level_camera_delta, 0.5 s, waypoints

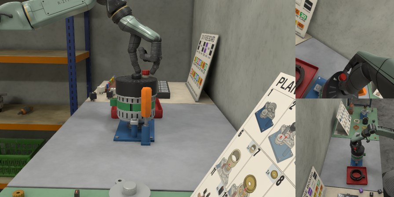R -5 127 878, 0 100 -1, 99 0 -14, 14, tips 19 33 149, 21 79 150, 8 52 89, -13 48 80. Base. Camera 323, 0 25 97, 100 -2 0

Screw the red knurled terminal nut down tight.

R502501500501499499486t501514497i502487497m500500497r500500497 B500500500
